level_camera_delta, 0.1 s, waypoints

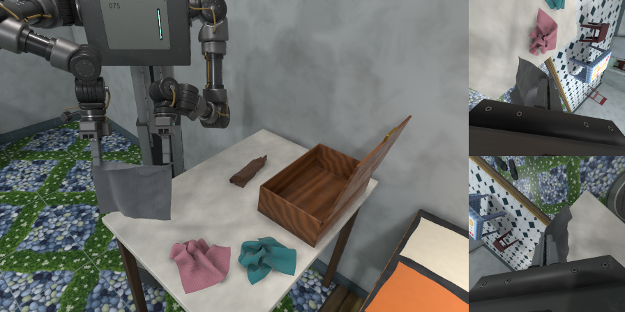R -381 531 715, 5 91 -42, -11 42 90, 3. L -184 532 739, 7 81 -58, 9 -59 -80, 2. Base. Camera 822, 2 57 82, 100 -4 0

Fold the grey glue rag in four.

R502500501500500500497 L503500500500500501503 B500500521
